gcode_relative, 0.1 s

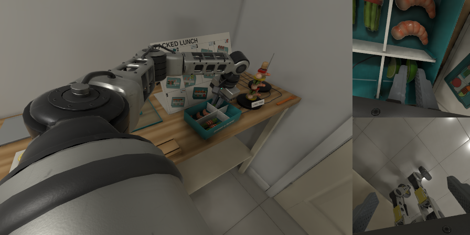R 330 -279 268, 0 0 -100, -50 -87 0, 110. L 502 422 35, -1 22 -97, -6 97 22, 15. Base. Head 59 43. Camera 83 72 425, 38 63 -68, 86 -51 0

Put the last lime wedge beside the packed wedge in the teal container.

T2 G91 G1 X0.0 Y0.2 Z-1.3 A0.0 B0.0 C0.0 S12.9
